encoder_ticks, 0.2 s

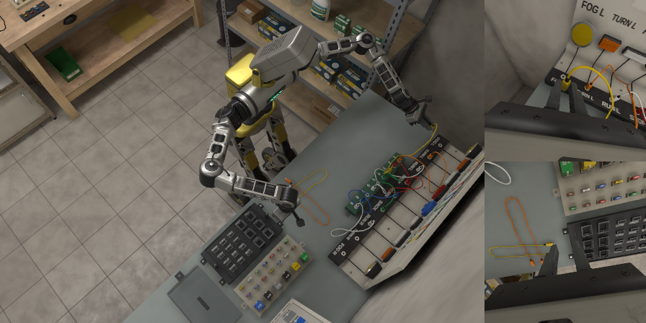R joints 120 56 -120 91 -74 85 30, 470 -330 1028, 0 0 -100, 0 -100 0, 28. L joints 97 60 -115 80 -138 34 70, 648 454 984, 80 22 -55, 27 -96 0, 16. Torso joints 418. Base. Camera 726 -736 2469, -34 29 -89, 71 70 -5
3413,2684,685,3086,1208,3020,2394,28,3156,2735,741,2959,475,2433,2844,16,418,0,0,2048

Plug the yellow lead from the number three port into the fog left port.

3411,2685,684,3087,1207,3018,2394,28,3104,2695,759,2878,398,2379,2909,0,419,0,0,2048
